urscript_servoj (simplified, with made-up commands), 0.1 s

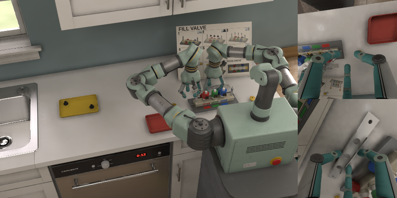R joints 95 8 -105 67 -107 96 24, 573 -19 16, -4 0 -100, -100 -7 4, 49, tips 0 -26 146, 29 21 147, -29 21 147. L joints 89 35 -70 115 -135 138 146, 430 150 132, 0 0 -100, -46 89 0, 40, tips 0 28 146, 24 -14 147, -24 -14 147. Torso joints 370. Base. Camera -803 542 1312, 72 -11 -69, -17 -99 -2
right: servoj([1.6538, 0.1323, -1.8260, 1.1609, -1.8660, 1.6763, 0.4216])
right: rq_move(168)
right: set_thumb([0.000, -0.026, 0.146])
right: set_index([0.029, 0.021, 0.147])
right: set_middle([-0.029, 0.021, 0.147])
left: servoj([1.5480, 0.6156, -1.2223, 2.0146, -2.3578, 2.4090, 2.5451])
left: rq_move(184)
left: set_thumb([0.000, 0.028, 0.146])
left: set_index([0.024, -0.014, 0.147])
left: set_middle([-0.024, -0.014, 0.147])
set_torso([0.370])
set_base([0.000, 0.000, 0.0000])

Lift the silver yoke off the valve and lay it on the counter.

right: servoj([1.6798, 0.1363, -1.8213, 1.1686, -1.8567, 1.6995, 0.4343])
right: rq_move(114)
right: set_thumb([0.000, -0.048, 0.146])
right: set_index([0.040, 0.024, 0.147])
right: set_middle([-0.041, 0.024, 0.147])
left: servoj([1.5479, 0.5617, -1.2303, 1.9775, -2.3708, 2.4050, 2.5654])
left: set_index([0.024, -0.013, 0.147])
left: set_middle([-0.025, -0.014, 0.147])
set_base([0.000, 0.000, 0.0001])
